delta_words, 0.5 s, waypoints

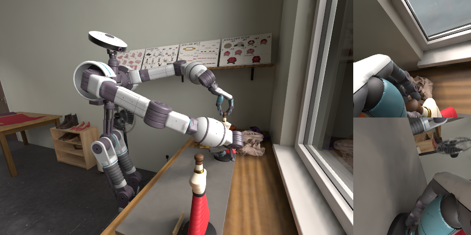R 264 525 996, 31 74 60, -88 -1 47, 0, tips 19 48 152, 26 63 155, 9 55 85. L 301 240 1026, 0 100 2, -99 0 -16, 18, tips 22 -37 153, 35 -76 154, 9 -75 154. Base. Camera 1378, -1 25 97, 100 4 0

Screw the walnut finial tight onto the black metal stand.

R down 9 near 1 tipnear 1t501503499i501501500m500500500 L down 2 near 1 tipnear 1 cw 49 close 15t503470489i497517494m499515493 B499500500
